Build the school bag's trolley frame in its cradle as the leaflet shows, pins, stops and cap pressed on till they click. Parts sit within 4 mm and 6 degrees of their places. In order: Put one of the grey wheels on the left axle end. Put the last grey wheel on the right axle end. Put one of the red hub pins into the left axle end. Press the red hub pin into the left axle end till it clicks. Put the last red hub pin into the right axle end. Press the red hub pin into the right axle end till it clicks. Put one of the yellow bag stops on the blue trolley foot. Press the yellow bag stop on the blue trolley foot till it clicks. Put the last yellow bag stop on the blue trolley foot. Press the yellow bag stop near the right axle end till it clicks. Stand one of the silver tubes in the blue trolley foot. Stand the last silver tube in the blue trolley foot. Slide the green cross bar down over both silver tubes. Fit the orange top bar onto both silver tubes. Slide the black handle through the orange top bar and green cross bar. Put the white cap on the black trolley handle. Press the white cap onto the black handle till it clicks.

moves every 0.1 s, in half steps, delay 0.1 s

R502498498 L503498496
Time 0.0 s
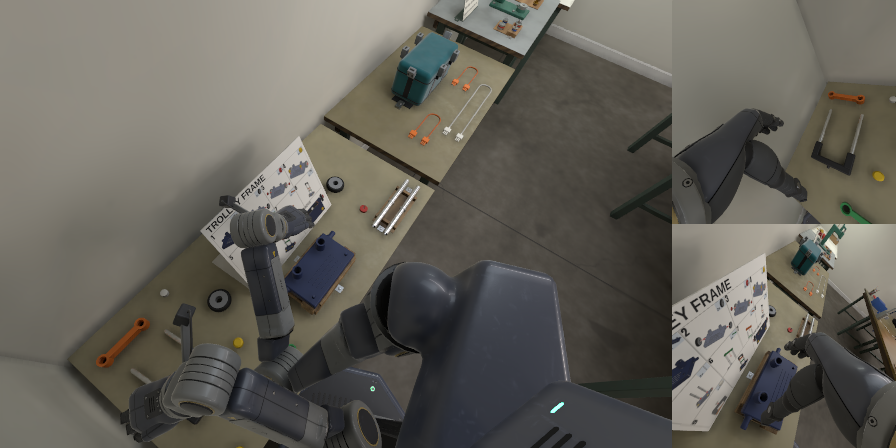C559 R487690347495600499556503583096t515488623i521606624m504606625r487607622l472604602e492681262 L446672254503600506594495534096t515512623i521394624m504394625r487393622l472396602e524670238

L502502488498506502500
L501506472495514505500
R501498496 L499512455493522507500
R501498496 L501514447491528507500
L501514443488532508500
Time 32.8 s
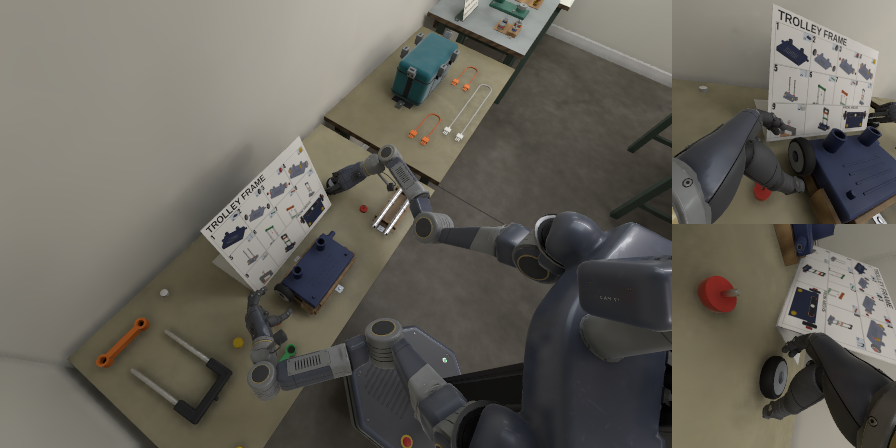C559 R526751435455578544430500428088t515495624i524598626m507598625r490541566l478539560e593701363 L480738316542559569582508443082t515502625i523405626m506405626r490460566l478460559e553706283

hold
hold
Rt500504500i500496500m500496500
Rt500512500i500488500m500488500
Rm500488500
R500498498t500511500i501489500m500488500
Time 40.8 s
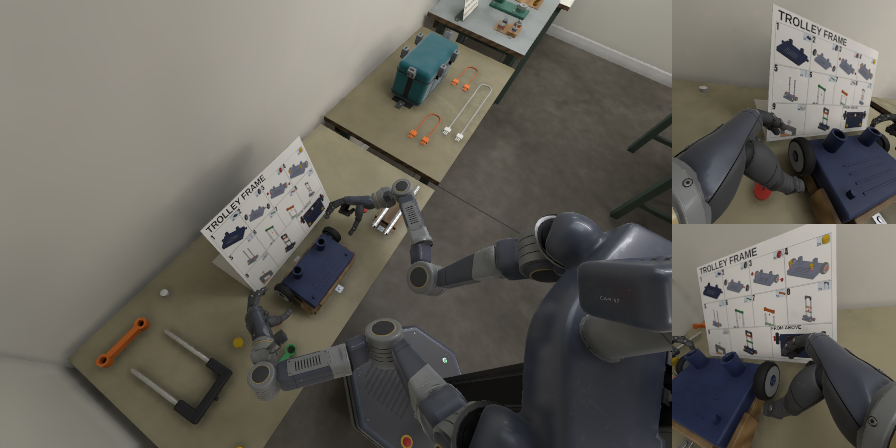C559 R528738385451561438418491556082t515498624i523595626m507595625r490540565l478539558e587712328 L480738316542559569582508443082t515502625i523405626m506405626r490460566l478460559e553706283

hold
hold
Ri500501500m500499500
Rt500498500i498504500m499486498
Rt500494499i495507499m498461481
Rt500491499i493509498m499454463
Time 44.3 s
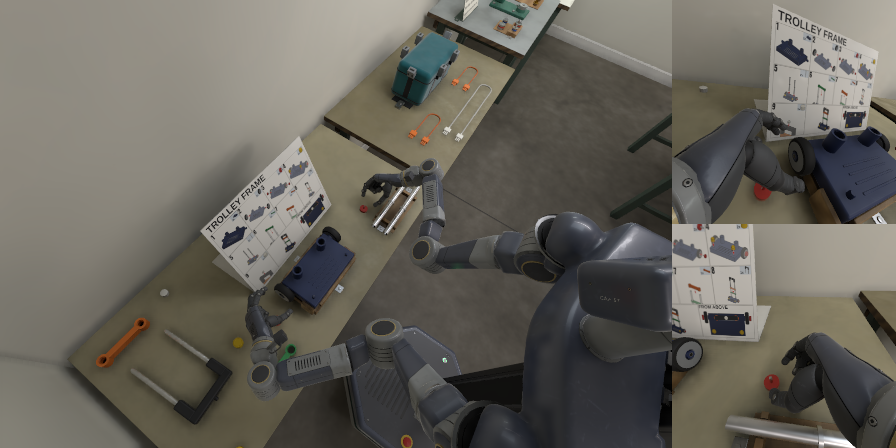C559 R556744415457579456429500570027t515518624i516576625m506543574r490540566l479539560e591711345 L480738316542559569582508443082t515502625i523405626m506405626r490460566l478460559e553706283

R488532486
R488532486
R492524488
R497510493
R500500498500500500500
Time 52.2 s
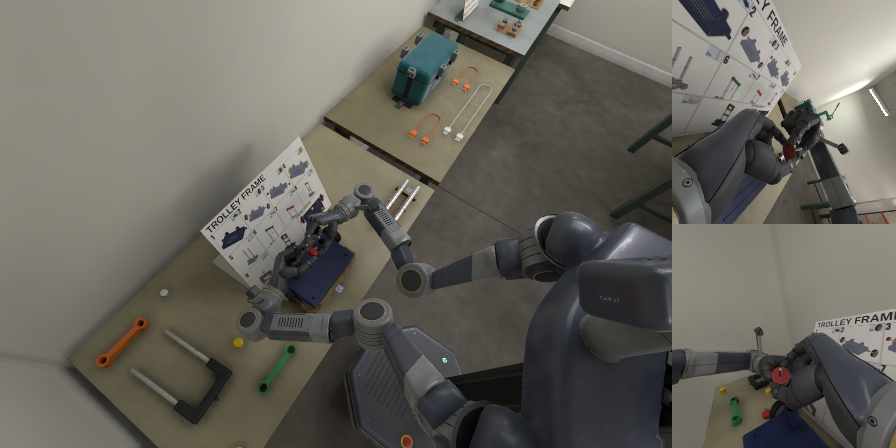C559 R506708345472539412417445502016t516526624i515569625m506546562r490544555l478542550e577703324 L504709342589489544542481411012t515472624i515434625m506456564r490459557l478458552e543692291

Rt499494500i500506500m500499505r500498504l500498504 Lm500499499r500499499
Rt499494500m500499506r500496505l501497504
Ri500504500m500498508r500499505l500499504
Rm500499507r500499503l501500502
R504498501r500500502l500500502
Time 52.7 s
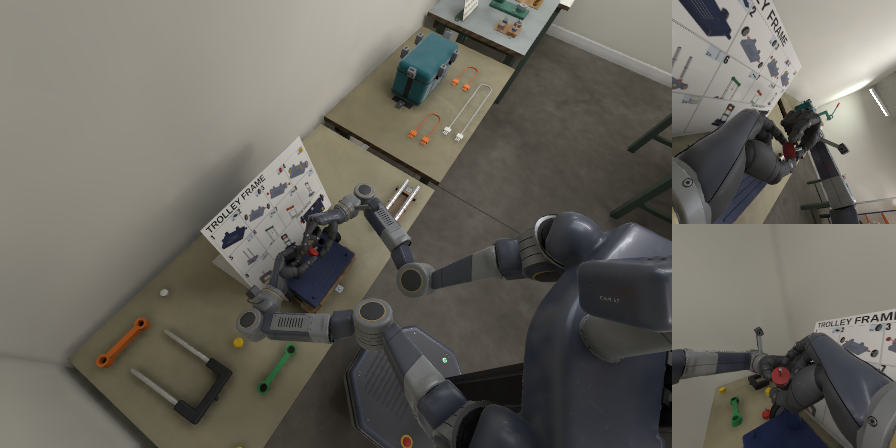C559 R506708345472539412417445502026t515519624i515575625m506544568r490541560l478540554e577703324 L504709342589489544542481411012t515472624i515434625m506455562r490458556l478458551e543692291

R507490517m500500504r500500502
R512482535r500500502l500500502
R515480541t500499501r500500502
R514482537r500500502l501500502
R509488522r500500502
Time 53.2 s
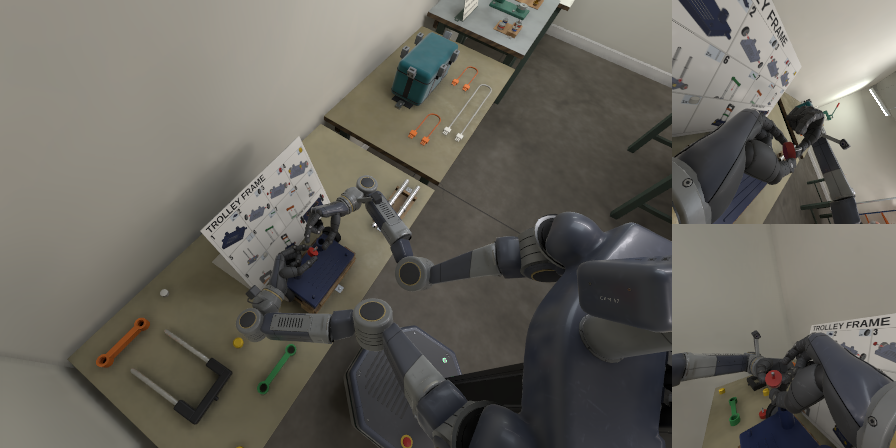C559 R508705351472539412417445502027t515518624i515576625m506543574r490541563l478540557e576701329 L504709342589489544542481411012t515472624i515434625m506455562r490458556l478458551e543692291

R505496505r500500502l500500502
Rl500500501
Rr500499501
R504500501500502500500l501499501 L499500496
R521508510499510494500e504506490 L489508482495496507500
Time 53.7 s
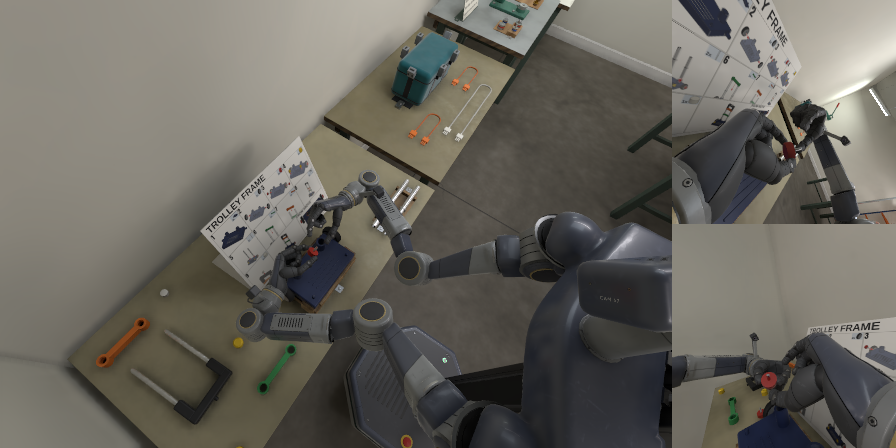C559 R509704354472539412417445502028t515517625i515576625m506543574r490540566l478540559e575701331 L504709342589489544542481411012t515472624i515434625m506455562r490458556l478458551e543692291

R541516519500518488500 L475516467489492516500
R557520526500526486500 L465522456486490524500
R562522531499530484500e544544481 L460528449484488526500e484506485
R563524533499530482500e547544484 L460532449481486527500
R563524533499530482500 L460532451481486527500
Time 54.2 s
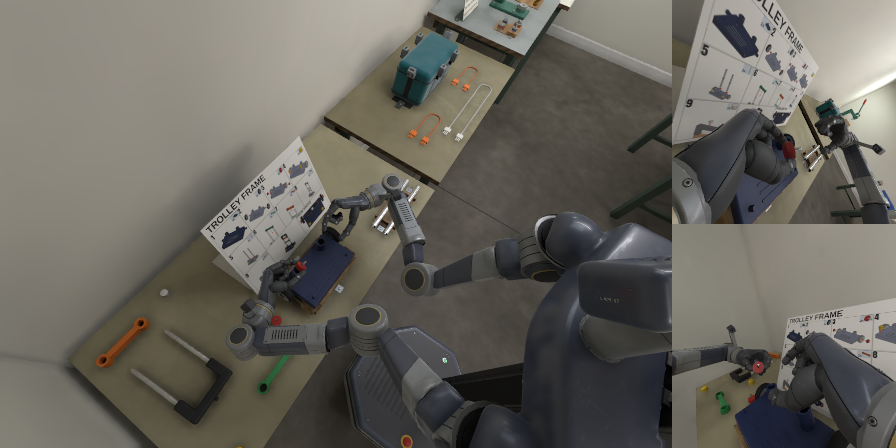C559 R521709361459543420413456521028t515517625i515576625m506543574r490540566l479539560e582707326 L495716332585511552553479418012t515472624i515434625m506455562r490458556l478458551e540694289

R563524533499530482500 L460530451481486527500
R563524533499530482500 L462532451483488528500
R561524533499532482500 L463534453483488528500
R562524531499530482500 L465534456481486527500
R562524531499530482500e527514486 L469538458481486527500
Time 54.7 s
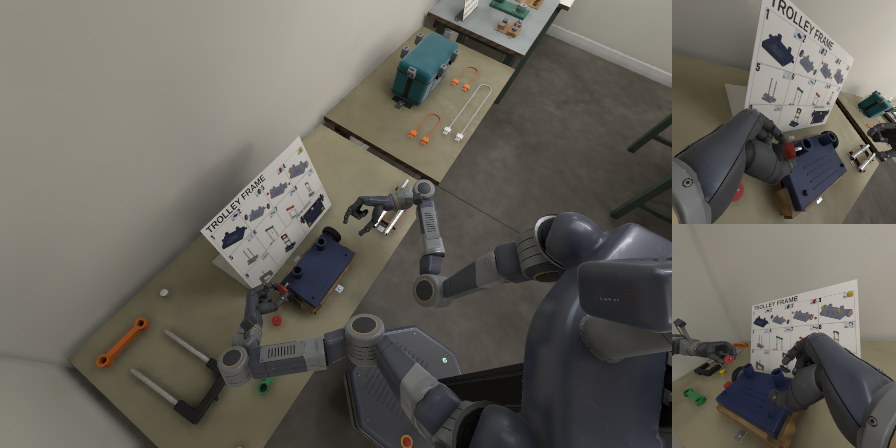C559 R538716371445551434417471548028t515517625i515576625m506543574r490540566l479539560e592716321 L483727319571542557568482429012t515472624i515434625m506455562r490458556l478458551e539698284

R561524533499530482500 L474542463483488528500
R561524533499530482500 L482550475483488528500
R561524533499530482500 L494554489484486526500
R561524533499532482500 L507544505486490520500e544520503
R562524531499532482500 L515530517492494513500
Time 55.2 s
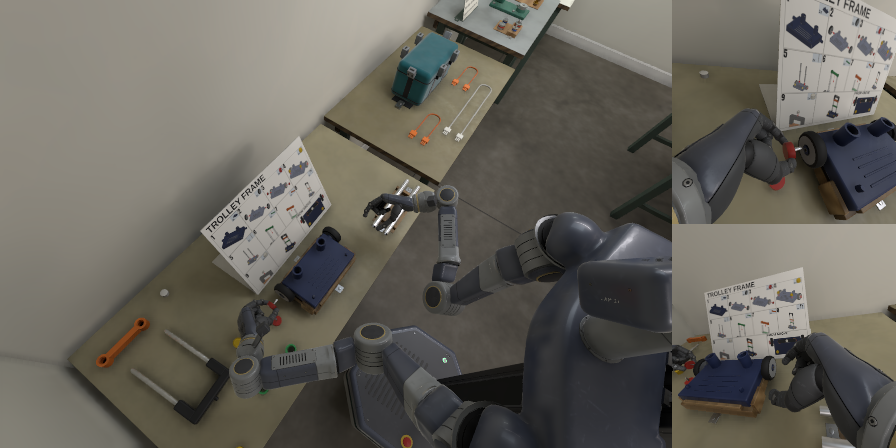C559 R555724381438561451431486571028t515517625i515576625m506543574r490540566l479539560e601720317 L477741313550566556580489441012t515472624i515434625m506455562r490458556l478458551e545705281

R562524531499530482500e514504488 L512516514
R561524533499530482500e506502491 L505504505498498502500
R559524532499530482500
R558522530499530482500
R551520525501526484500
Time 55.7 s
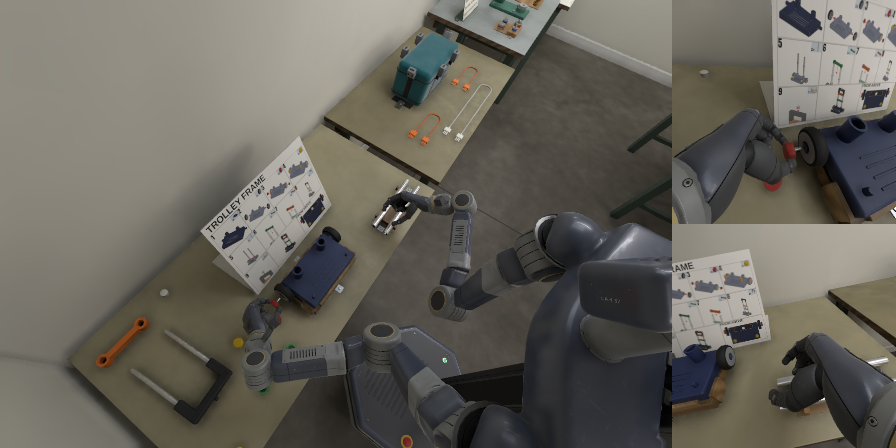C559 R571731391437572469453497588028t515517625i515576625m506543574r490540566l479539560e605721314 L479745315546570555581491443012t515472624i515434625m506455562r490458556l478458551e551707281

R539516519500520486500 Lt503468487r500499499
R522508512499512492500 L500498498
R508502503500504498500
hold
hold
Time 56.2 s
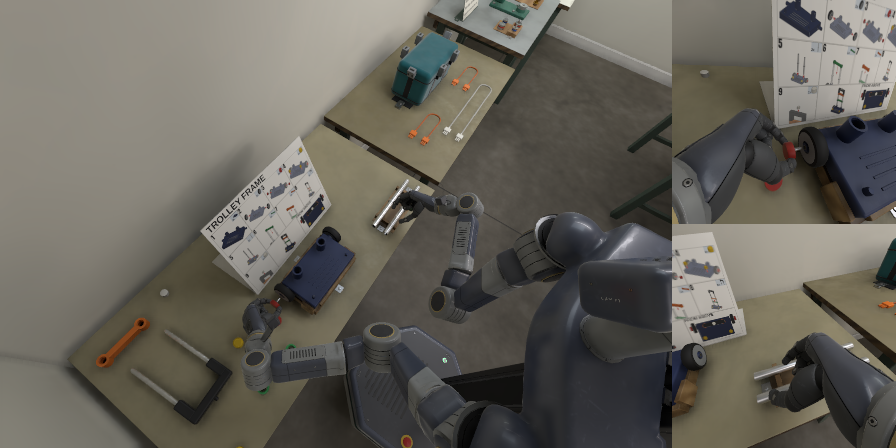C559 R578734396440577477465500594028t515517625i515576625m506543574r490540566l479539560e605721313 L478744315546570555581491443012t515472624i515434625m506455562r490457556l478458551e551707281

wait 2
R500498498 L504500503
L505500505
L507498507
L509498510
L510498512
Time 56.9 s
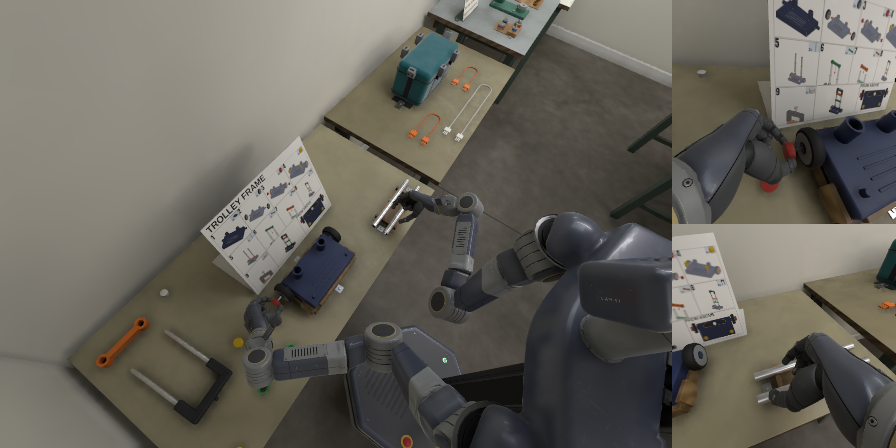C559 R578734395440577477465500594028t515517625i515576625m506543574r490540566l479539560e605721313 L480744317546570555581491443012t515472624i515434625m506455562r490457556l478458551e552707282

L512498512502502500500
L512498512
L514500514
hold
L512498510
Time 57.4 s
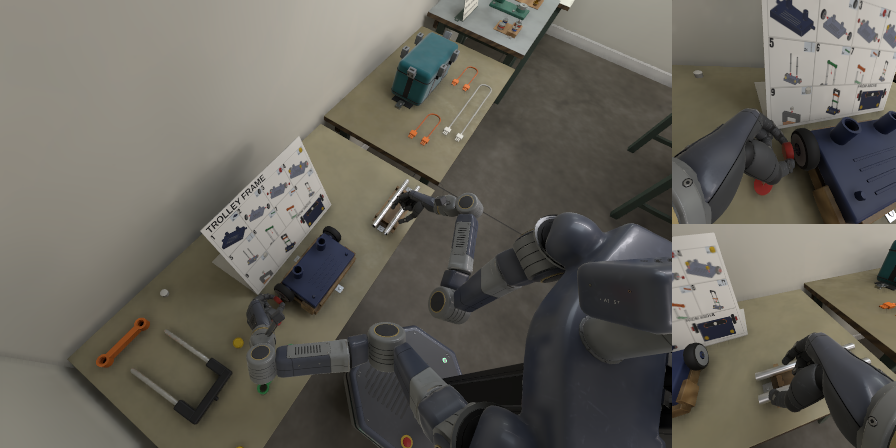C559 R578734395440577477465500594028t515517625i515576625m506543574r490540566l479539560e605721313 L481745318546570555582492443012t513471624i515433625m506455562r490457556l478458551e554707282

hold
hold
L516498515500504498500
L519498519
hold
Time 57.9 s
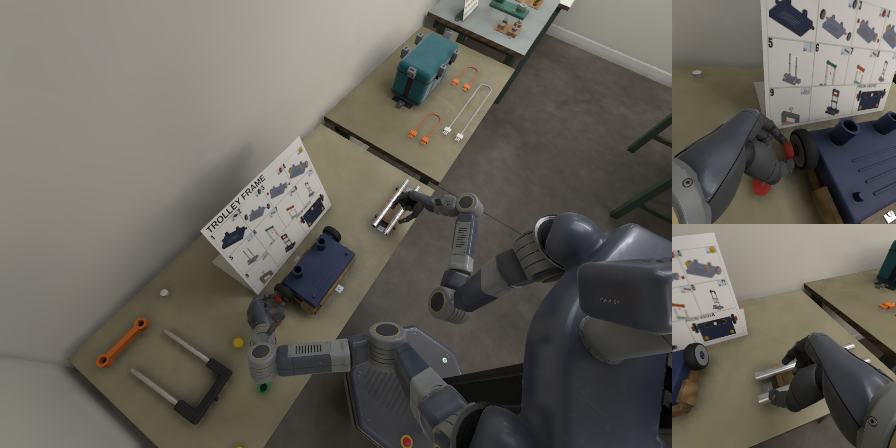C559 R578734395440577477465500594028t515517625i515576625m506543574r490540566l479539560e605721313 L481744320547570555581491442012t512471624i515433625m506455562r490457556l478458551e554707282

L514500513
hold
Lt508468487
hold
hold
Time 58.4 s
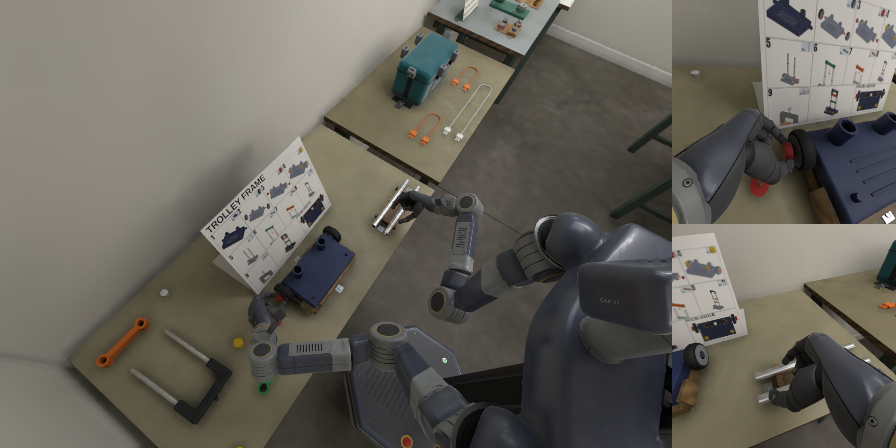C559 R578734395440577477465500594028t515517625i515576625m506543574r490540566l479539560e605721313 L482744320546570555581491443012t512471623i515433625m506455562r490457556l478458551e555707282

hold
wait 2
Lt506479493i504521493
Lt502495499i501505499
Lt500501500i500499500
Lt500503500i500498500
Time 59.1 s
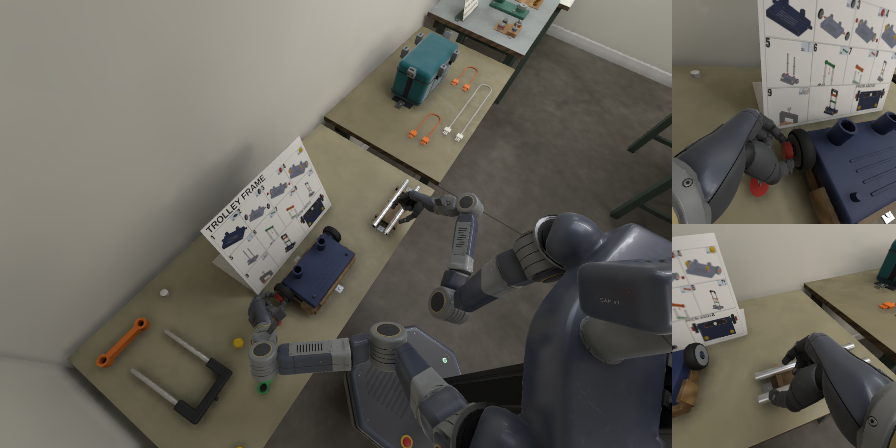C559 R578734395440577477465500594028t515517625i515576625m506543574r490540566l479539560e605721313 L482744320547570555581491442013t512471623i515432625m506455562r490457556l478458551e555707282

Lt500504500i500498500
Lt501507500i500495500m500500501r500501501l500500501
Lt502508501i501492501m500501505r500502504l500502504
Li501490501m500500507l500501503
Lt502503501i501490501m500500506r500501507l501502505
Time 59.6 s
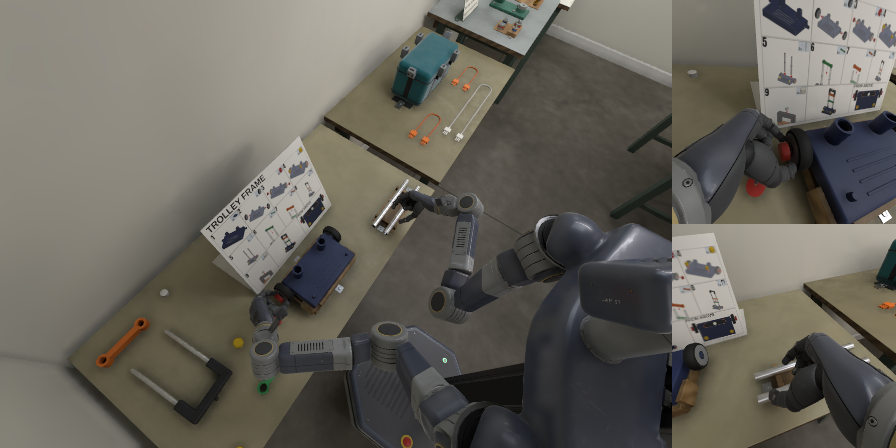C559 R578734395440577477465500594028t515517625i515576625m506543574r490540566l479539560e605721313 L483744321547570555581491442023t513480624i514428625m506456565r490459558l478459553e555708283

Li501491501m500500506r500501505l501500503
L502500502i501494501m500501505r500500504l500500503
L495500491t501500500m500501504r500500502l500500502
L491498480i502496500r500500503l500501503
L492496474i500502500m500500501
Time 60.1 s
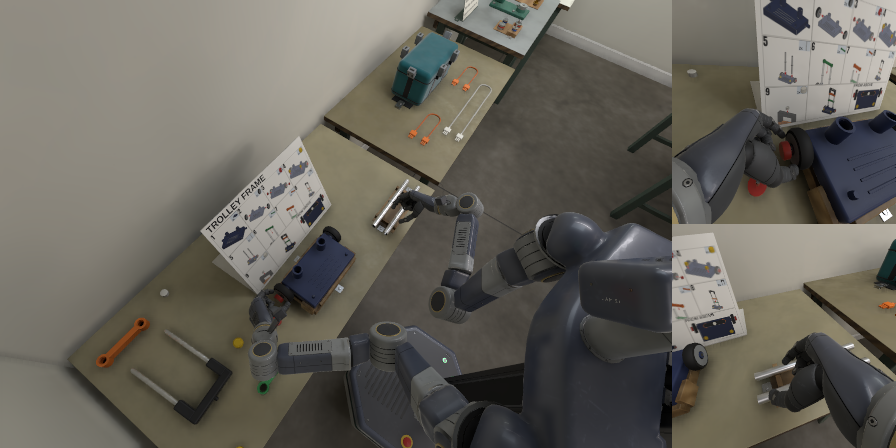C559 R578734396440577477465500594028t515517625i515576625m506543574r490540566l479539560e605721313 L482744320547569554581491442029t515482625i515418626m506457574r490459564l478460558e554708282

L502496474
L516496474i499504500
L528496478i499505500e518508499
L525496486t500498500i500502500
L521496497t501491499i501509499m500500499r500500498l501500499
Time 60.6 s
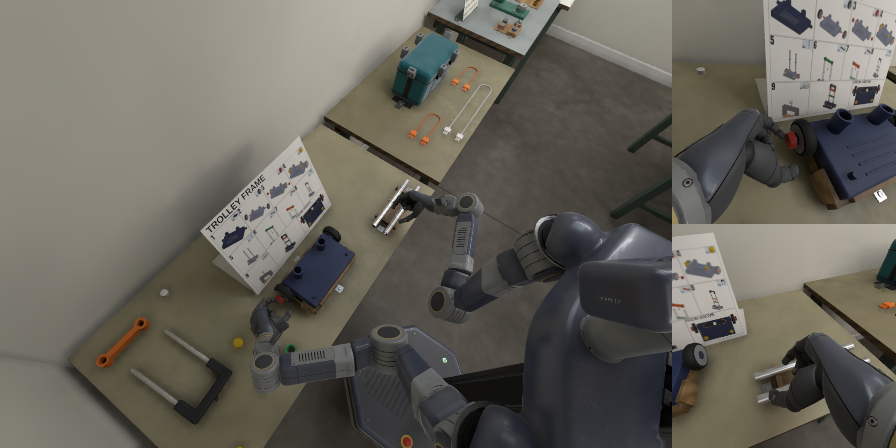C559 R578734395440577477465500594028t515517625i515576625m506543574r490540566l479539560e605721313 L485744313547569555581491442029t515481625i514419626m506457574r490460566l478461559e556709281

L517498507t501490498i502513498m500500497r500500497l501499498
L518498515500504500500t501491498i503516498l501500497
L521498518t500494499i503517499m500500497r500500497l500500498
L525498522502508498500t500496499i504518498m500500498
L526498525502512498500t500496499i504519498m500500498r500499498l500499499
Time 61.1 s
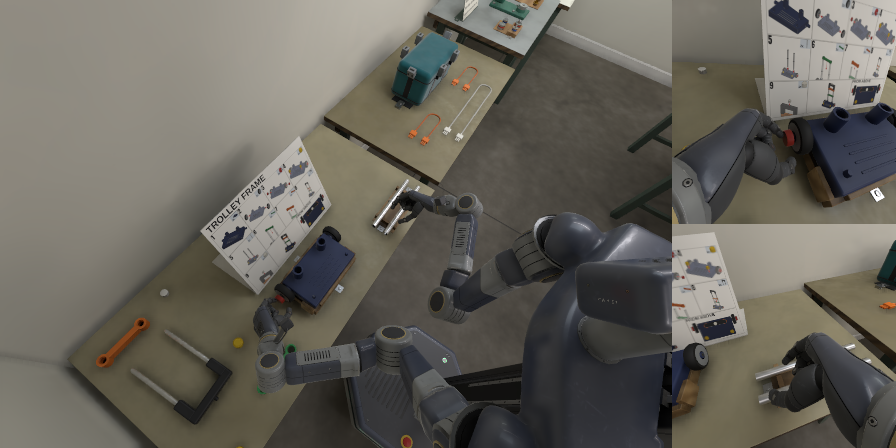C559 R578734395440577477465500594028t515517625i515576625m506543574r490540566l479539560e605721313 L486744314546570555582491443019t516470623i513416625m506456571r490460563l479461557e559710281

L532496530505516497500t500496499i504520498m500500498l500499499
L534496536505518497500t500496499i504522498m500500498r500499498l500499498
L540496541505518497500t500496499i504524498m500500498
L545496546505520497500t500497499i504525498m500499498r500499497l500500498
L549496549505524497500t499517503i503511501m500500506r500501503l500501503
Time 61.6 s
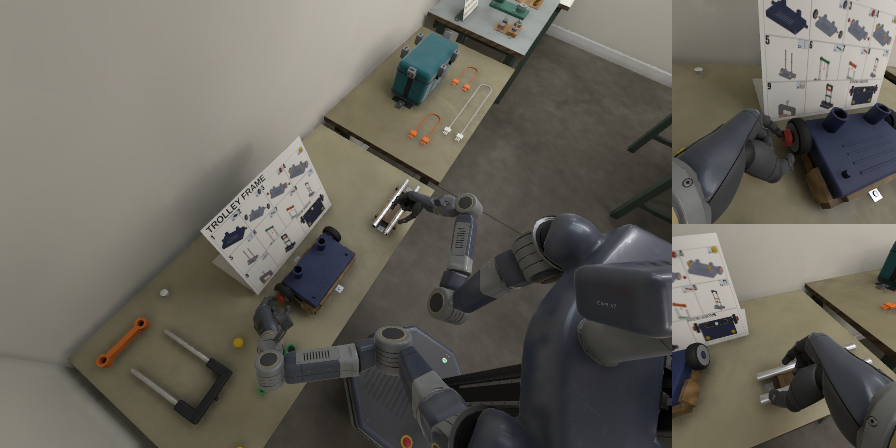C559 R577734395440577477464500593028t515517625i515576625m506543574r490540566l479539560e605721313 L486743315546570555581492442014t516465621i512415625m506456568r490459560l478460555e559710281

Li504513501m500500506l500501503
L546498542505522497500i504516501m500500506r500501503
L535498532503516496500i505520501r500500502l500500502
L525500520503510496500i505523500m500500501r500500502
L516500511502508498500i506526499l501500502
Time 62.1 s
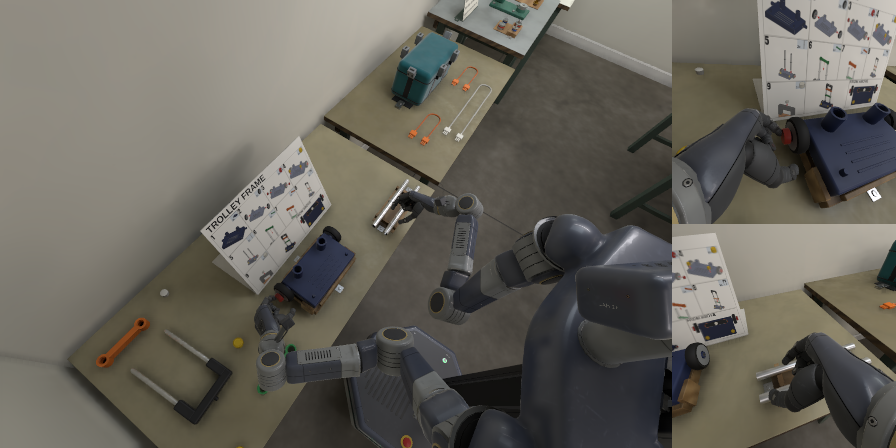C559 R578734395440577477465500594028t515517625i515576625m506543574r490540566l479539560e605721313 L487743315546570555582491443032t515482624i512412625m506456574r490459564l478461558e560710281

L508500499502508498500i506527498r500500502
L498500486i506526497e474492500
L494500477i506526497
L497498481500506500500i504526496
Li502515497
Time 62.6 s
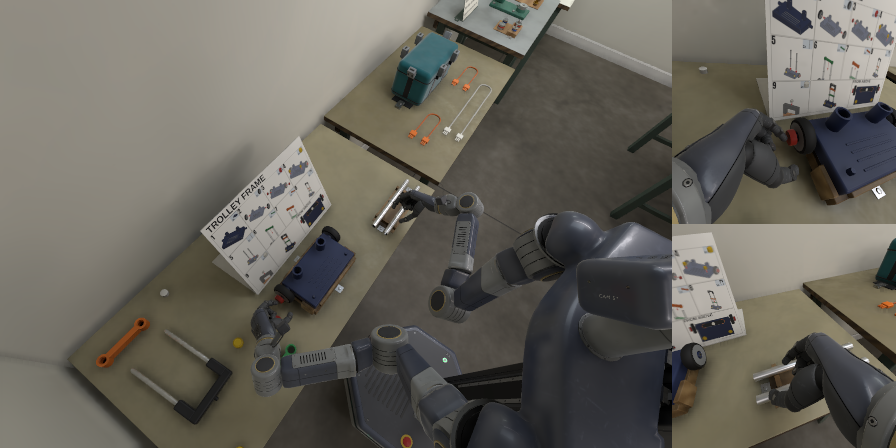C559 R579734396440577477465500594028t515517625i515576625m506543574r490540566l479539560e605721313 L485744312547569555581491442021t515482624i518435624m506456574r490459566l479461559e556709281

Li498489502
Li497484503
Li497486502
Li498493500
L500500498i499497500
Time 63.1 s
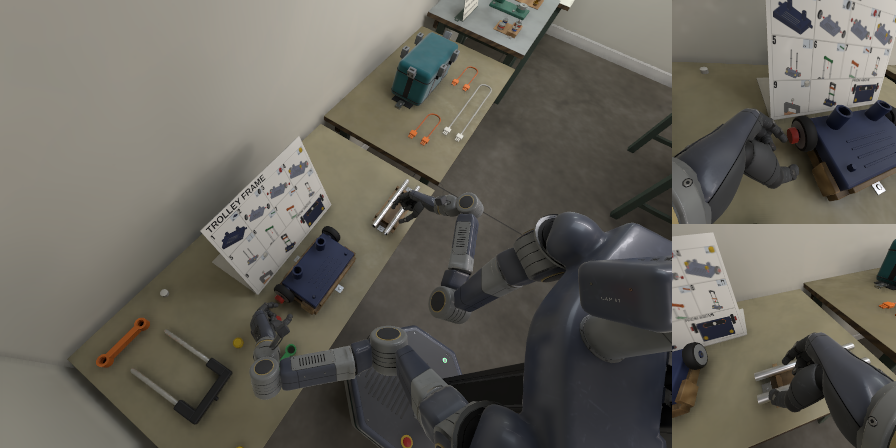C559 R578734396440577477465500594028t515517625i515576625m506543574r490540566l479539560e605721313 L485743311547570554580491441025t515482624i516427625m506456574r490459566l479461559e556710280

hold
hold
L502498502
L505496505
L507496507
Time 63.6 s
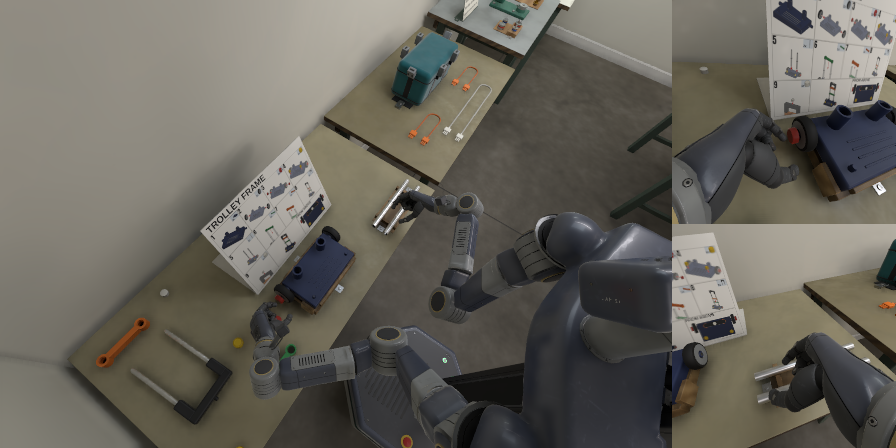C559 R578734395440577477465500594028t515517625i515576625m506543574r490540566l479539560e605721313 L485743311547570554580491441027t515482624i515425625m506456574r490459566l479461559e555709280

L509498508
L511500510500502500500
L514500514502504498500
L517498519502508498500
L520498524502510498500
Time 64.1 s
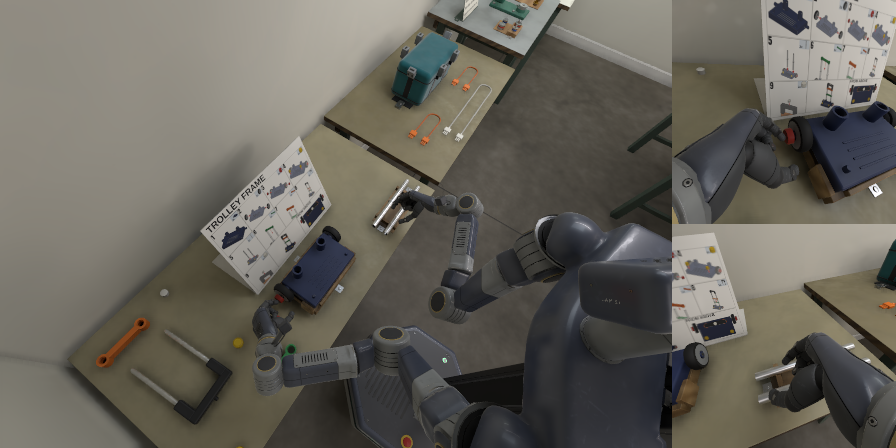C559 R578734395440577477465500594028t515517625i515576625m506543574r490540566l479539560e605721313 L486743313547569554580491441028t515482624i513423625m506456574r490459566l479461559e557710280

L525498531502512498500i502503500
L530498538503516496500i503503500
L535498544505518497500
L540498549505520497500i503504501
L539498543i503504501
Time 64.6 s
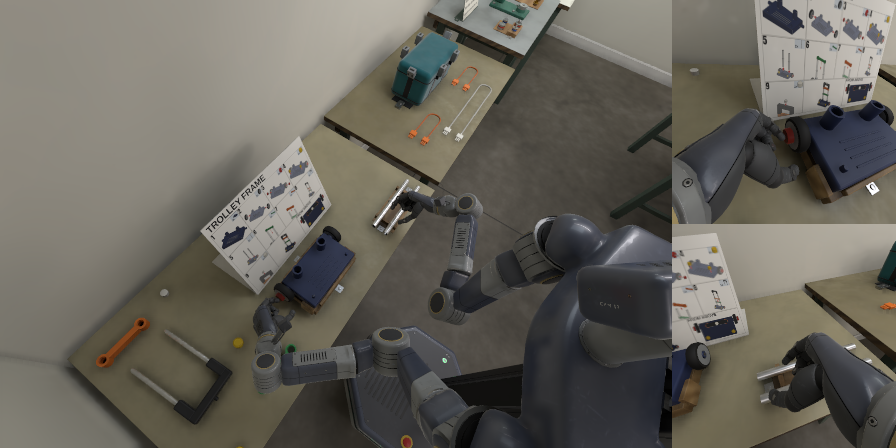C559 R577734395440577477465500593028t515517625i515576625m506543574r490540566l479539560e605721312 L486743314549569553579492439027t515482624i513423624m506456574r490459566l479461559e557710280

L542498541505518495500i504504502
L539496543i504505501
L537494545507518497500i505506501
L535496546i505507501
L535500546
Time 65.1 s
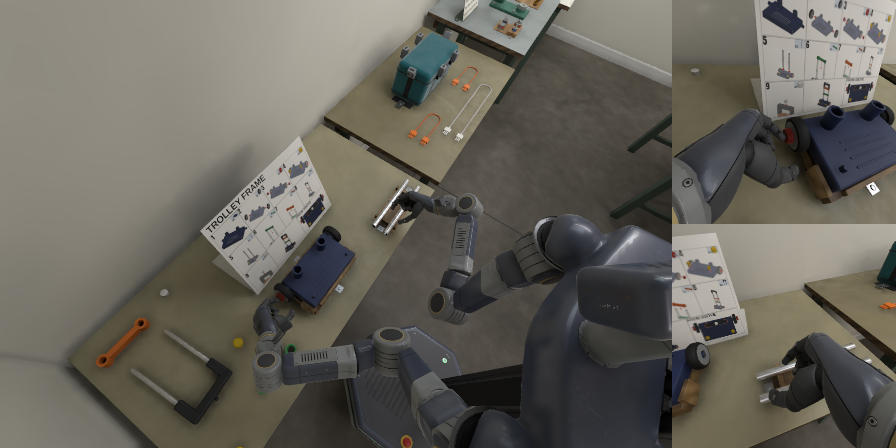C559 R577734395440577477465500594028t515517625i515576625m506543574r490540566l479539560e605721313 L486743314548570553579491439027t515482624i513423625m506456574r490459566l479461559e558710281

L539502545505520495500i505506501
L540502541503518494500i505505501
L532502530503512494500
L522500516505506497500i506505501e499498504
L512502504502504498500e495498503
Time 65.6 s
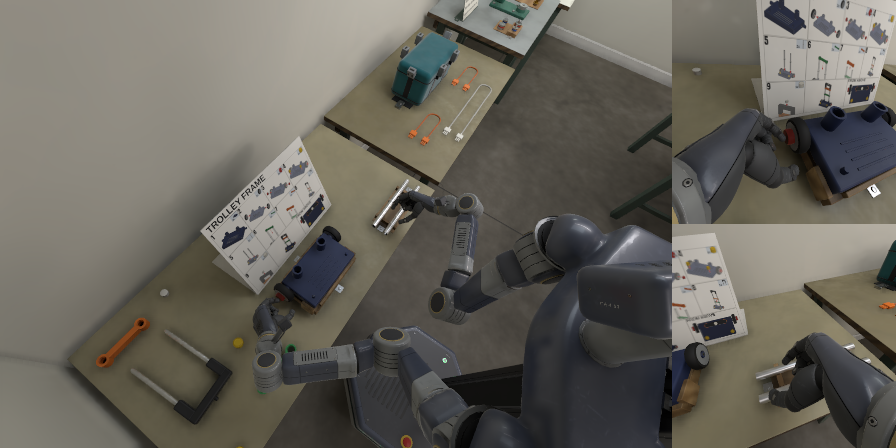C559 R578734395440577477465500594028t515517625i515576625m506543574r490540566l479539560e605721313 L486743314548570554580491441027t515482624i514424625m506456574r490459566l479461559e558710281

L501502492500502500500e490498498
L490500478502502500500i505506500
L483500469
L486500475i498498500
L494498489i497496500
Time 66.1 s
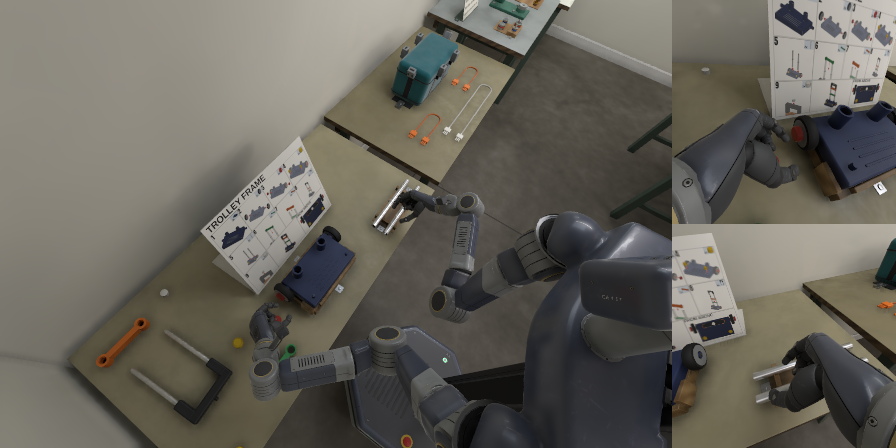C559 R579734396440577477465500594028t515517625i515576625m506543574r490540566l479539560e605721313 L484743309547569555581492441024t515482624i520430626m506456574r490459566l479461559e555710280

Li496495499
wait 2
Li499500500
hold
L502500500
hold
L502498498
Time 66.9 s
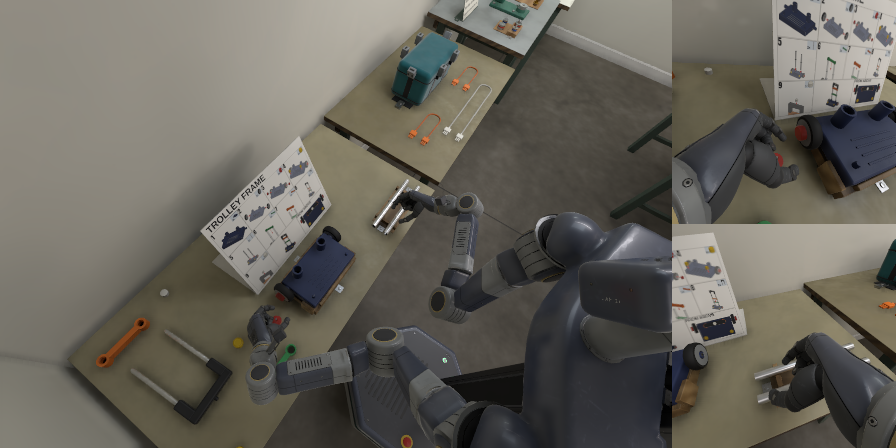C559 R578734395440577477465500594028t515517625i515576625m506543574r490540566l479539560e605721313 L483743308547569554580492441026t515482624i515425625m506456574r490459566l479461559e553709279

L502498498
hold
L497494491498494502500t500501500i500498500
L491486478495486505500
L491486472495478507500
L494494475494472509500
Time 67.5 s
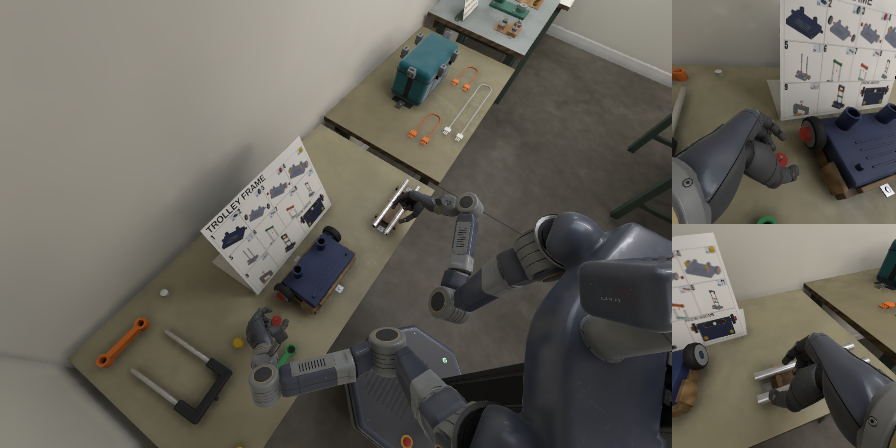C559 R578734395440577477465500594028t515517625i515576625m506543574r490540566l479539560e605721313 L481742306541572556585492447028t515483624i515423625m506456574r490459566l479461559e555710279

L499500480492470511500
L501502480492470513500e557510499
L499502482494474511500
L500502486495480507500
L499500492497488504500
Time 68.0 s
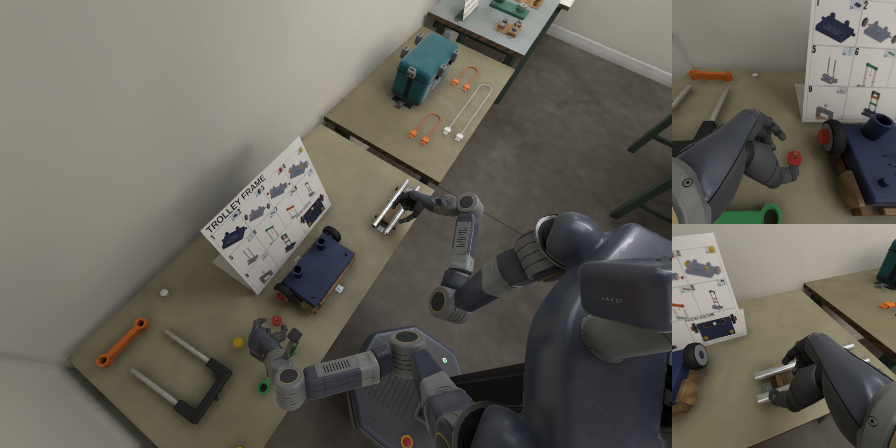C559 R578734395440577477465500594028t515517625i515576625m506543574r490540566l479539560e605721313 L480742300519578559596499472028t515483624i515423625m506456574r490459566l479461559e568713279

hold
L502500498500498500500
hold
hold
L503512507
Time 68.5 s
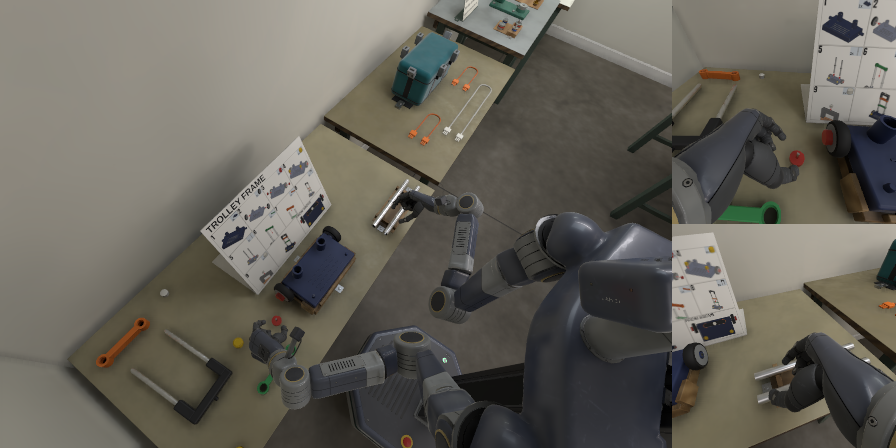C559 R578734396440577477465500594028t515517625i515576625m506543574r490540566l479539560e605721313 L480742300515579559597500476028t515483624i515423625m506456574r490459566l479461559e571713279

L504526513
L504532515
L506534515500502502500
L506534515
L506530515
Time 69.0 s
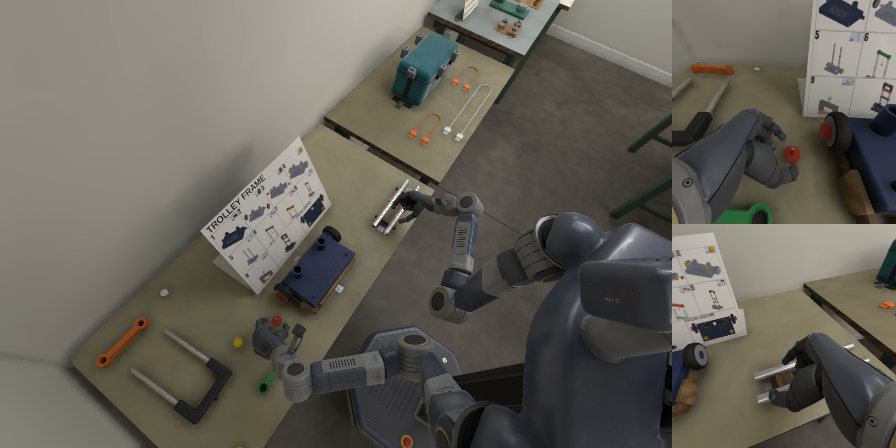C559 R578734396440577477465500594028t515517625i515576625m506543574r490540566l479539560e605721313 L481750303515579559597500475028t515483624i515423625m506456574r490459566l479461559e573714277

L505516509
L502504500
hold
Lt500496500i500504500
Lt499488500i500512500
Lt499488500
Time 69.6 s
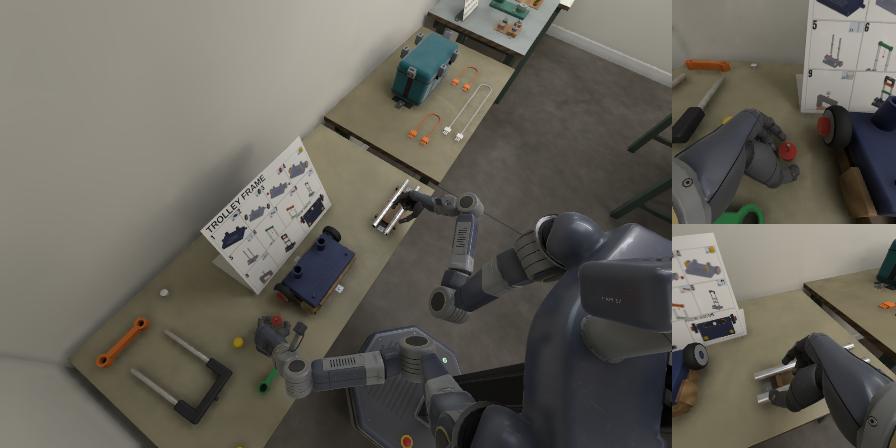C559 R578734395440577477465500594028t515517625i515576625m506543574r490540566l479539560e605721313 L481753305515579559597500475026t516482624i515425625m506456574r490459566l479461559e574714276

Lt499488500i500512500
Lt500495499i501506499
Lt500485495i502516495m500500497r500500498l500500498
Lt502474490i505526489r500500497
Lt501477492i503521492m500500497l501500497
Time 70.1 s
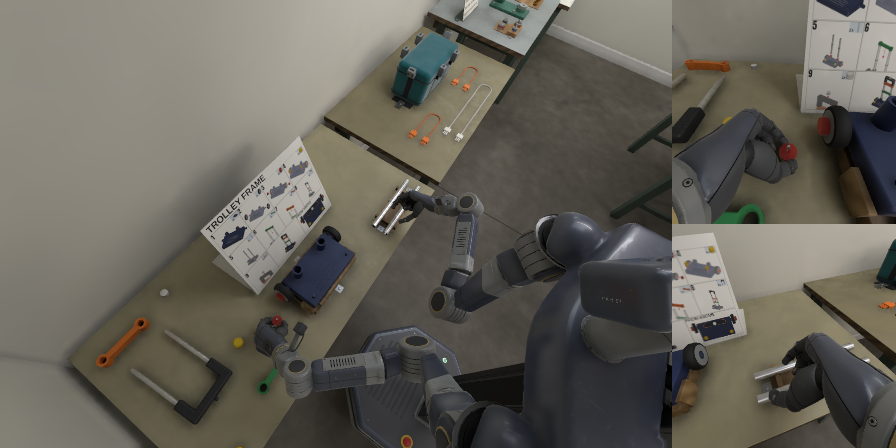C559 R578734396440577477465500594028t515517625i515576625m506543574r490540566l479539560e605721313 L481753305515579559597500475013t516474625i515434625m506456573r490459565l479461559e574714276

Lt500486496i501511496m500500497r500500497
Lt500487497m500500497r500500497l501500498
Li502512497m500500497l500500498
Lt501488497m500500497r499500497l500500498
hold
